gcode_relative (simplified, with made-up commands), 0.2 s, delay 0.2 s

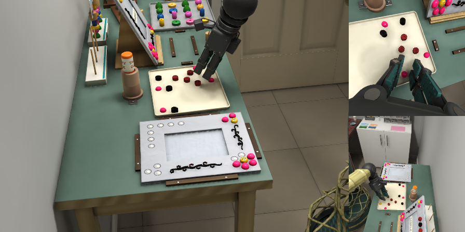R 585 -93 864, 41 -10 -91, -25 -97 0, 24. Camera 409 1018 1510, 20 -79 -58, -98 -20 -6

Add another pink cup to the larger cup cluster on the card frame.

G91 G1 X0.2 Y0.1 Z-3.7
